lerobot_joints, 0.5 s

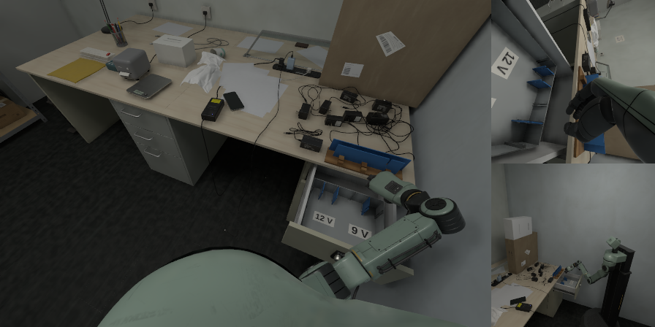R joints 82 29 87 46 -87 -104, 321 -624 193, 24 -57 -79, 94 34 5, 16, tips 19 38 148, 31 73 150, 8 74 150, -13 48 80. Torso joints 462. Base. Head -18 52. Camera 102 -24 858, 59 -19 -79, -31 -95 0
{"j1.pos": 82.2, "j2.pos": 29.2, "j3.pos": 87.2, "j4.pos": 46.0, "j5.pos": -87.1, "j6.pos": -104.0, "grip.pos": 14, "thumb_x.pos": 19.3, "thumb_y.pos": 38.2, "thumb_z.pos": 148.5, "index_x.pos": 30.6, "index_y.pos": 73.3, "index_z.pos": 150.1, "middle_x.pos": 8.2, "middle_y.pos": 73.9, "middle_z.pos": 149.6, "ring_x.pos": -13.4, "ring_y.pos": 48.4, "ring_z.pos": 79.9, "t1.pos": 461.8, "forward.pos": 0.0, "left.pos": 0.0, "turn_left.pos": 0.0, "pan.pos": -18.0, "tilt.pos": 51.8}

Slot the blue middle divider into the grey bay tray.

{"j1.pos": 76.9, "j2.pos": 24.3, "j3.pos": 99.7, "j4.pos": 33.3, "j5.pos": -76.9, "j6.pos": -80.3, "grip.pos": 14, "thumb_x.pos": 19.8, "thumb_y.pos": 37.9, "thumb_z.pos": 148.5, "index_x.pos": 30.6, "index_y.pos": 73.3, "index_z.pos": 150.1, "middle_x.pos": 8.2, "middle_y.pos": 73.9, "middle_z.pos": 149.6, "ring_x.pos": -13.4, "ring_y.pos": 48.3, "ring_z.pos": 79.3, "t1.pos": 461.9, "forward.pos": -0.2, "left.pos": 0.0, "turn_left.pos": 0.0, "pan.pos": -18.0, "tilt.pos": 51.8}
